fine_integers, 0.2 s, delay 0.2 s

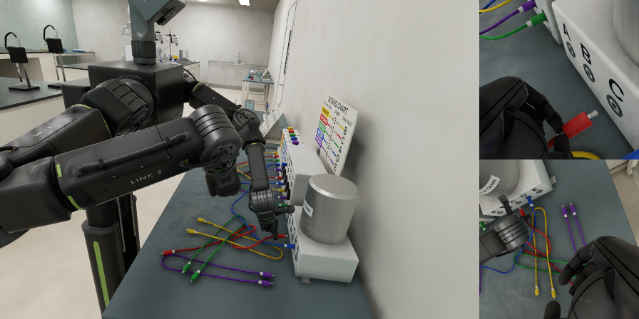R 322 -250 367, -24 92 -32, 42 -19 -89, 11, tips 14 23 90, 15 56 92, 5 36 63, -9 34 55, -18 33 50. L 502 -56 32, 32 -23 -92, -1 -97 24, 0, tips 14 -31 91, 16 -43 93, 6 -38 52, -9 -36 47, -19 -35 43. Base. Camera 363 -747 628, -2 91 -41, 99 6 9
32196,-24965,36676,-18020,-5838,-718,1093,1435,2268,9043,1468,5607,9178,541,3635,6272,-853,3359,5501,-1829,3255,5041,50180,-5560,3203,28596,447,4705,0,1368,-3056,9070,1630,-4257,9251,552,-3776,5248,-894,-3647,4654,-1851,-3491,4263,0,0,0

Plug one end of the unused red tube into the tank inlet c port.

32195,-24965,36679,-18021,-5843,-727,1103,1420,2290,8992,1468,5617,9183,538,3647,6209,-855,3360,5526,-1723,3256,4989,51194,-5810,3115,28593,439,4707,20,1474,-3720,8831,1736,-3558,8803,551,-3775,5249,-912,-3668,4621,-1789,-3412,4343,5,2,3
